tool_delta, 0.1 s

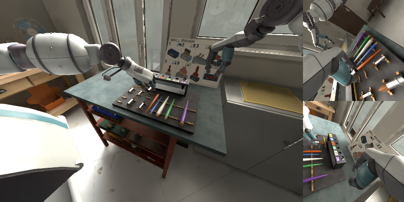R 294 202 461, -1 100 0, -34 0 94, 13, tips 22 34 153, 23 81 155, 8 55 93. L -12 312 480, 25 89 39, -93 11 34, 3, tips 22 -42 153, 24 -75 155, 9 -55 80. Camera 388, 0 64 77, 100 0 0

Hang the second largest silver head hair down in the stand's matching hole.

R500500501500500500499i500500500m500500500 L478489479503519481497t501494498i501506499m500500500
